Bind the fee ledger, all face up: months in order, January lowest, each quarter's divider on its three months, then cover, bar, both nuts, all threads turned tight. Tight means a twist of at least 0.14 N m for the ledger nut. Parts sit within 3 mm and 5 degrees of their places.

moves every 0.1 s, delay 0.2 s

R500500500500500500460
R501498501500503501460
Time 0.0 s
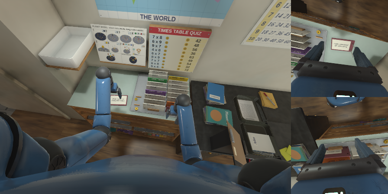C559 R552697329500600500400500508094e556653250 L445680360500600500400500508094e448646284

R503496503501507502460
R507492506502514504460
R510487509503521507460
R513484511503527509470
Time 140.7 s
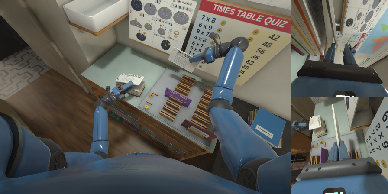C558 R567624393429563531551515585009e582619307 L482652371580487559497402483032e448653258

R462473498490498517500 L528444534529512496500
R463472497490499516500 L527441532530512496500
R467475497492499514500 L526445527527510497494
R471479497493499513500 L525450523524508498500
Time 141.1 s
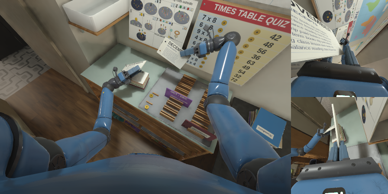C559 R550613392414547520541541582009e579616309 L495631386587463533484416448036e448645286

R475485497495499510500 L526458516519505498500
R482491498497499506500 L528466508513503499500
R488497498 L525475502
R493501498 L519480498506501500490
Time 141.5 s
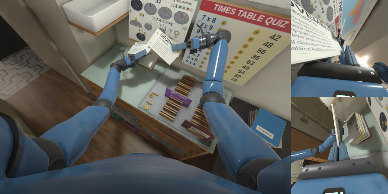C559 R536604392406532514531556577009e574615311 L506612397587452508472437428036e452626313

L512486496
L509488495505500500490
L508490495505500501490
L507491494505501501490
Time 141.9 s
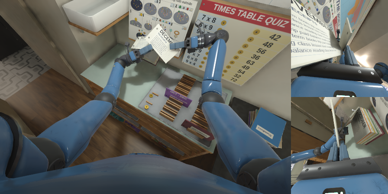C559 R534603392405529512528559576009e573615312 L512608399587451506471439426034e455622317

L507490494505501500490
R494503499
hold
hold
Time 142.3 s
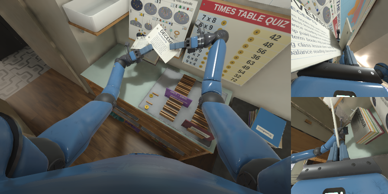C559 R534603392405529512528559576009e573615312 L512608399587451507471438427033e455623316

R493503499 L506491494505501501500
R492503498500500499500 L505491493
R491503497 L504491492504501501500
R490503496499500498500 L503492490504500501500
R488504494498500498500 L501493489503500501500
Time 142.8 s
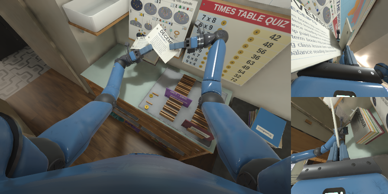C559 R534603392405529512527560575009e573616312 L512608399587451507471438427033e454624315

R487504494498500499500 L500493488502500501500
R486505493498499499500 L499494488502500501500
R485506492498499499500 L497495487502500500500
R484507492497499499500 L496496486501500501500
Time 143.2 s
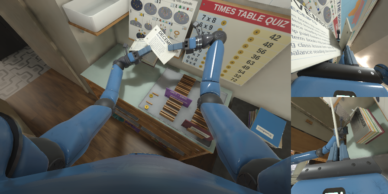C559 R531604390405529509526563573009e572617311 L509609396587452511473435429033e453630310

R483507492497499499500 L496496486501499501500
R483508491497499499500 L495497485501499501500
R483510490496498499500 L495499485500500501500
R483511490496498499500 L495500485499500501500
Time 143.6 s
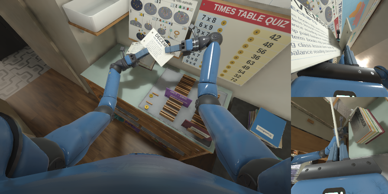C559 R527606387405529506525566571009e570618310 L505610393587453515475432431033e451634304

R483511491496498499500 L495501486499499501500
R483512491495498499500 L495501486499499501500
R482513491495498499500 L494502486499499501500
R482514491495498499500 L494503486499499501500
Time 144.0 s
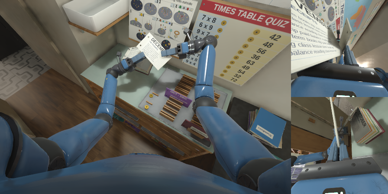C559 R523609384404529501522571566009e567620309 L500614389587455521477427436032e449640296

R483514491495498499500 L495503487499499502500
R484514491495498499500 L496504488499499502500
R485515492495498499500 L496505489498499501490
R486515493496497499500 L497505489498499501500
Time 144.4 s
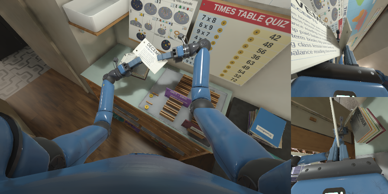C559 R517614381404528495519577560009e565622308 L495619385586457527479422441031e448644288

R486516493496497499500 L497505490498499502500
R487515493495498499500 L497505491498499502500
R487515494495498499500 L498505492498499502500
R489515494496497499500 L499505492498499502490
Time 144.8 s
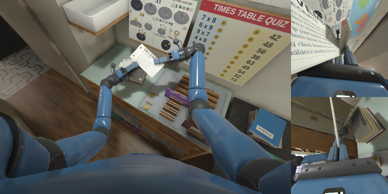C559 R513620379404527489517582554009e563623307 L491625381585460534481417448030e447647281

R490515495496498499500 L500505493499499502500
R490514496497498499500 L500505495499499502500
R491514496497498499500 L501504496499499502500
R492513496498498499500 L502503496500499502500
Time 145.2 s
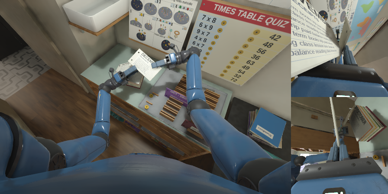C559 R510626377404525484515587547009e561623308 L488631379584463539483413454028e447649275

R493512496499499499500 L502502496501500502500
R493510496 L503501496
R494509496 L504500496
R495508496 L504499497
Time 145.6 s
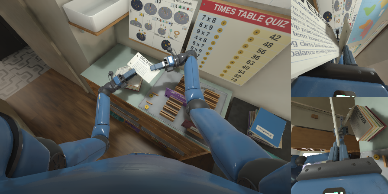C559 R509630377405524481513589544009e561623308 L487635378584465542484411457028e447650273

R495507497 L505498498
R495506497 L505496498
L505495498
hold
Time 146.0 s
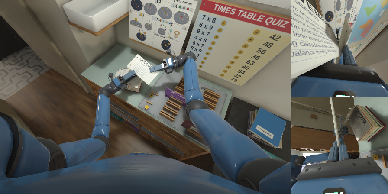C559 R508633376405524481514589544009e560623307 L486638377584465542484411457028e447650273

hold
hold
R496503498 L505493499502500501500
R495503499500499498500 L505494500
R495503500 L504494500501501501500
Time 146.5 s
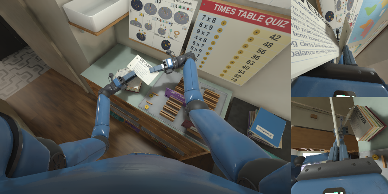C559 R508633376405524481514589544009e560623307 L486638377584465542484411457028e447650273

R494503500499500498500 L503495501501501501500
R494504501499500498500 L503495502500501501500
R494504502499500497500 L503496503500501501500
R494505502498500497500 L502496503500501500500
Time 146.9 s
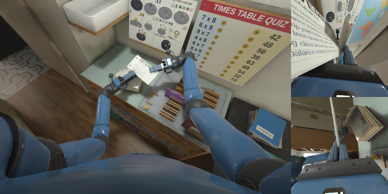C559 R508634377405524481514590542009e560622308 L486639378583465543483410459027e446650274

R493505502498499497500 L502496504500500500490
R494504502498499497500 L502496504499500500500
R494503502 L502495503
R494503501499500498500 L503494503500501501500
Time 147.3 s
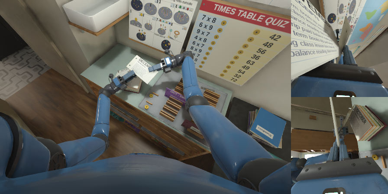C559 R506635380406526479517591538009e559618312 L485640380582465544481409463027e446649275

R495502500499500498500 L503494502500501501500
R495502500499499498500 L503493501
L503493501501500501500
hold
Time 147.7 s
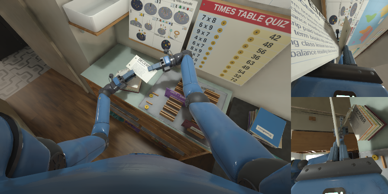C559 R506635381406527479518592535009e559615314 L484641382582465545480408466026e446649277

L504493499
hold
hold
R496504497 L504495499
R496505497 L504496499
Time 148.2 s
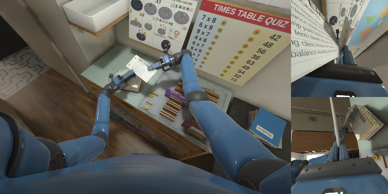C559 R505635382406527478518592534009e559615314 L484641382582465546480408467026e446649277

R496505497 L504496499
R497505497 L505496499
hold
L503497499502501501523
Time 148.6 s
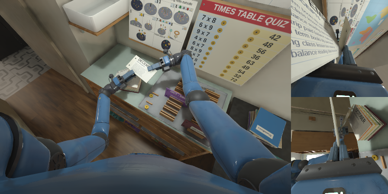C559 R505636382406526478518592534009e559614315 L484642382582466546480408466026e446649277

hold
L503496499502500501500
hold
hold
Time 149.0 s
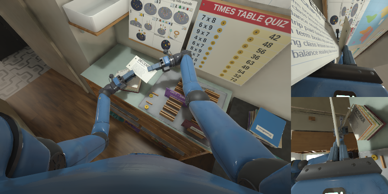C559 R505637382406526478518592535009e558615315 L484642382582465545480408466032e446649277

hold
hold
hold
hold
hold
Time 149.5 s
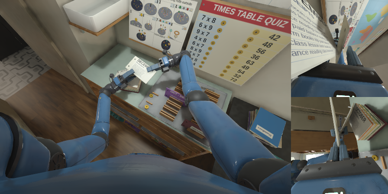C559 R504637382406527478518592535009e558615315 L485641382582465545480408465049e446649278

R501500501
R505499502
R511496503
R518491504
R523486505
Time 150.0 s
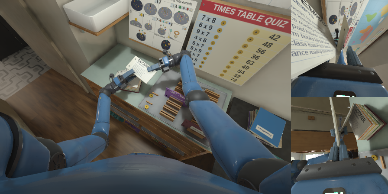C559 R506637382406528478519592535009e559614316 L485641382582465545480408465049e446649278

R521485504
R516486503
R509491502
hold
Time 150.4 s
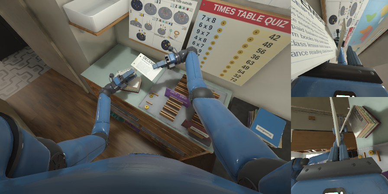C559 R514632384407528478519592535009e563611317 L485641382582465545480409465049e446649278

hold
L499503500498499501500
L499506500497497502500
L498511499494494502500
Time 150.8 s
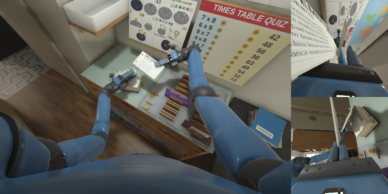C559 R516630384407528478519592535009e564610318 L485641382582465545480409465049e446649278

L497515498491492503500
L497516497490491503500
L497516497489490503492
L497516497489489504500
